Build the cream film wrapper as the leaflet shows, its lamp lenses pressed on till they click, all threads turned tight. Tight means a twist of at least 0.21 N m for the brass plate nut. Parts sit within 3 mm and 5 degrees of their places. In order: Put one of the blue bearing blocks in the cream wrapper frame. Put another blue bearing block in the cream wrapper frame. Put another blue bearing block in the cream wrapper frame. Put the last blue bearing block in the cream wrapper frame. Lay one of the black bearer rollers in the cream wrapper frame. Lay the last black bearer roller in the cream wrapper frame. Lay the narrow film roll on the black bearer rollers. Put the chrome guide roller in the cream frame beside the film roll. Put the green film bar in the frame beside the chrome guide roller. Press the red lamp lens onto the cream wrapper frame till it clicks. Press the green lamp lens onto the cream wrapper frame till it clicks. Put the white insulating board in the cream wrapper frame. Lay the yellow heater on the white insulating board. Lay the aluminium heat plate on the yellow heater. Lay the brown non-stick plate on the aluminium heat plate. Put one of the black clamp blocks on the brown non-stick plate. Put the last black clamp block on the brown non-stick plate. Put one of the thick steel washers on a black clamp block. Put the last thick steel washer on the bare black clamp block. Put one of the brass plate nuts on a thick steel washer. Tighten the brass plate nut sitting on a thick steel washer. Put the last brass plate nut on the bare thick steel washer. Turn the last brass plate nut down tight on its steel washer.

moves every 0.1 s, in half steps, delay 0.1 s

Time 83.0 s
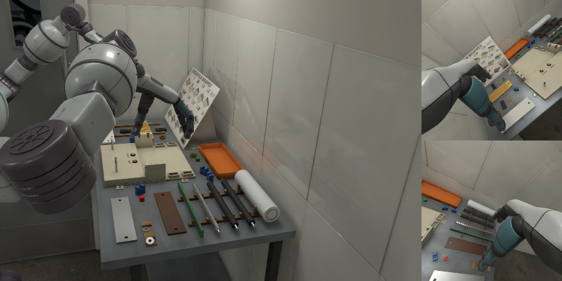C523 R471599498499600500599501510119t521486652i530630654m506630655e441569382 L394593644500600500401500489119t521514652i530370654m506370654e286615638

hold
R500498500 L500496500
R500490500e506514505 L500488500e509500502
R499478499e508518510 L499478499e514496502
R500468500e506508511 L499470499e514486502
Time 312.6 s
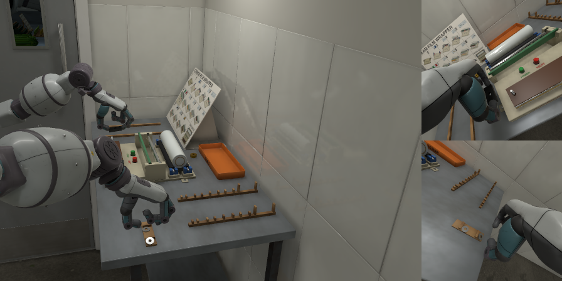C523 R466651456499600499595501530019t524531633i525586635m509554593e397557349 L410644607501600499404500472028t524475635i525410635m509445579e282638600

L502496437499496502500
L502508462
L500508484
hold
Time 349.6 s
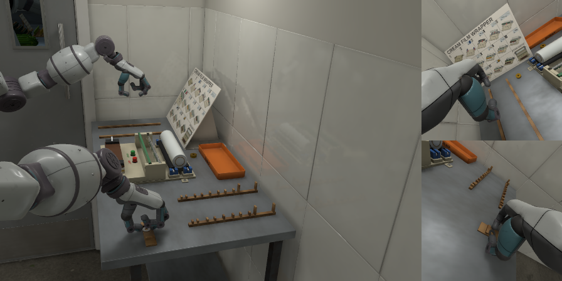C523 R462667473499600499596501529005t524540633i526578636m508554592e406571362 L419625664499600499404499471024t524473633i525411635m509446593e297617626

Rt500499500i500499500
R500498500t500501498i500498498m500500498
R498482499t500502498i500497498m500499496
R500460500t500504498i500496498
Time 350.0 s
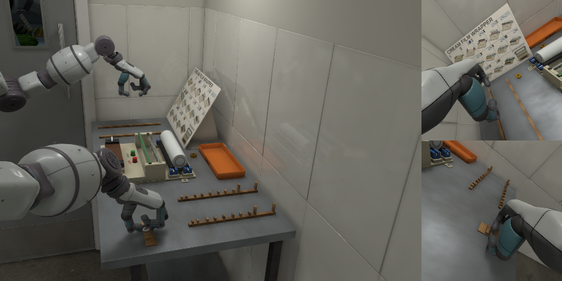C523 R462667473499600499596501529005t524540633i526576636m509554592e406571362 L419625664499600499404499471024t524473633i525411635m509446593e297617626

R500432500m500500496
R497414505m500500496e504460489
R485418533t501504499m500500496e518470508
R472436564m500500496e533492535
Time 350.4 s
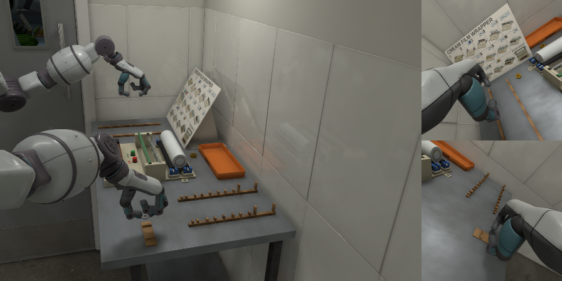C523 R461653473499600500596501529004t524540633i526576635m509554587e405565359 L419625664500600499404499471024t524473633i525411635m509446593e297617626

R462464589e543514557
R460484600m500501497e549524575
R458496600e548530584
R458498600e546532587
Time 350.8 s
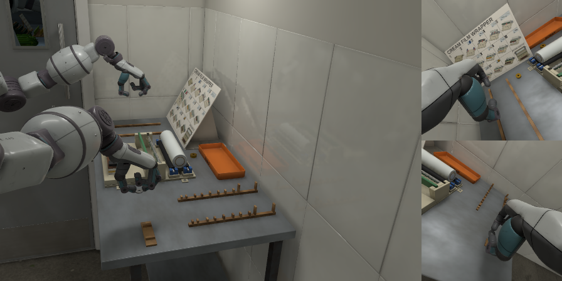C523 R454644491499600500596501529004t524540633i526576635m509554583e414567370 L419625664499600499404499471024t524473633i525411635m509446593e297617626

R455498601e542530591
R456498599e539530597
R458494600e535528599
R456500599e531530601
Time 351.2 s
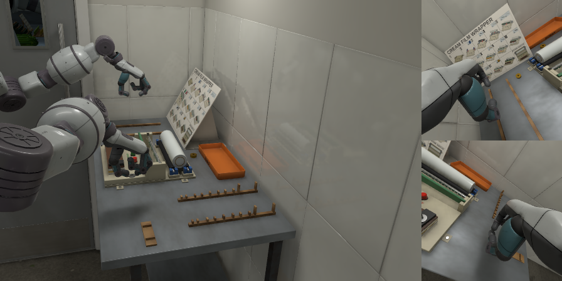C523 R445643512499600499596501529005t524540633i526576635m509555582e423573390 L419625664500600499404499471024t524473633i525411635m509446593e297617626

R457496602e525524605
R456498599e519524606
R456496599e514522608
R456500599e509522607
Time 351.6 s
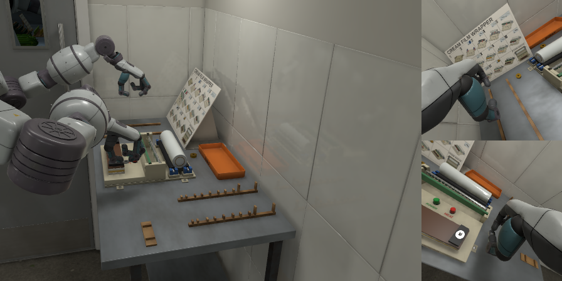C523 R435643534499600499596501529005t524540633i526576635m509555582e429579413 L420625664499600499404499471024t524473633i525411635m509446593e297617626

R458496600501498498500e504518609
R456498599e499516608
R456498599e494514610
R456496599e489512610
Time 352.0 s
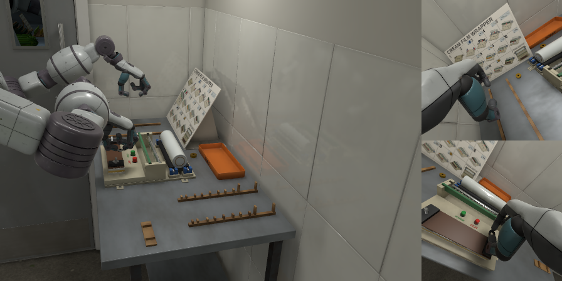C523 R426643556499600499596501529005t524540633i526576635m509555582e430583437 L419626664499600499404499471024t524473633i525411635m509446593e297617626

R456496599e484510607
R456498599e478508605
R457498598e473506602
R458502591e471506594
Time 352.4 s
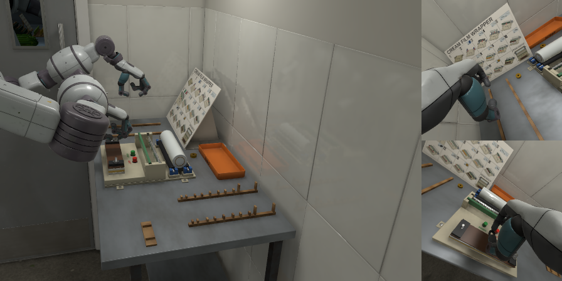C523 R416642578500600499596501529005t524540633i526576635m509555582e426585461 L419625664499600499404499471024t524473633i525411635m509446593e297617626

R470510568e476508569
R483516541e481508540
R493514517e491508516
hold
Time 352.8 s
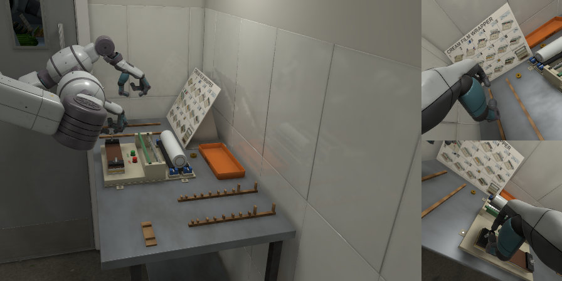C523 R410644594500600498596501529005t524540633i526576635m509555582e421587476 L419626664499600499404499471024t524473633i525411635m509446593e297617626

hold
hold
hold
hold
